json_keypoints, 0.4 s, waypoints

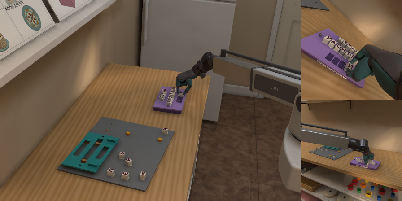R 683 -551 847, 8 2 -100, 98 17 8, 2, tips 15 31 122, 16 64 122, 7 33 71, -8 29 65, -17 31 56. Base. Camera 182 1266 1753, 31 -83 -46, -93 -37 5
{"arm": {"points": [672.7, -552.8, 966.9, 671.9, -552.7, 846.4, 693.3, -549.0, 848.2], "thumb": [15.1, 31.4, 121.9], "index": [15.5, 63.8, 122.4], "middle": [7.2, 32.6, 70.9], "ring": [-8.1, 28.5, 64.8], "little": [-16.6, 30.8, 56.3]}, "base": [0.0, 0.0, 0.000]}

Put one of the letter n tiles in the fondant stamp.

{"arm": {"points": [673.0, -552.3, 962.0, 673.1, -552.1, 841.6, 692.8, -548.7, 843.3], "thumb": [15.8, 40.0, 119.4], "index": [16.2, 56.0, 120.7], "middle": [6.7, 32.0, 71.3], "ring": [-8.4, 28.7, 62.7], "little": [-16.1, 30.7, 57.3]}, "base": [-0.1, -0.1, 0.000]}
